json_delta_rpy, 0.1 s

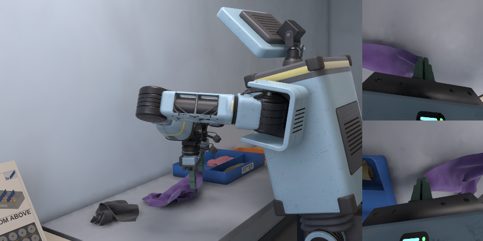R 457 -25 103, -1 0 -100, -27 96 0, 2. L 386 131 85, 0 -1 -100, -40 92 -1, 3. Base. Camera -459 1270 534, 61 -78 -14, -79 -61 -5

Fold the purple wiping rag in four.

{"right": {"position": {"x": -4.7, "y": -0.8, "z": 14.4}, "rotation": {"roll": 0.1, "pitch": 0.0, "yaw": -0.9}, "grip": 0.00}, "left": {"position": {"x": -1.0, "y": 0.9, "z": 17.5}, "rotation": {"roll": -0.1, "pitch": -0.1, "yaw": -1.5}, "grip": 0.04}}
